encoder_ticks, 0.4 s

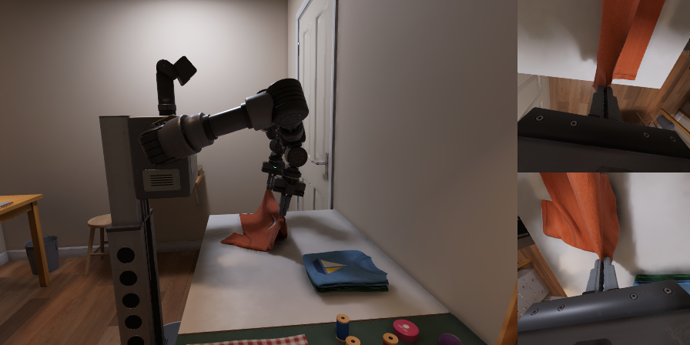R joints 109 19 -118 107 -64 25 -91, 451 -152 139, -23 1 -97, 97 -6 -23, 4. L joints 110 27 -120 105 -70 25 -108, 467 221 140, -23 1 -97, -97 5 23, 4. Torso joints 717. Base. Camera 240 -1125 468, 13 98 -18, 99 -13 -2
3293,2265,704,3269,1315,2330,1018,4,3295,2350,687,3247,1255,2328,824,4,717,0,0,2048

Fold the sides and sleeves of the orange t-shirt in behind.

3261,2242,677,3183,1316,2355,954,3,3261,2313,663,3153,1255,2353,765,1,717,0,0,2048
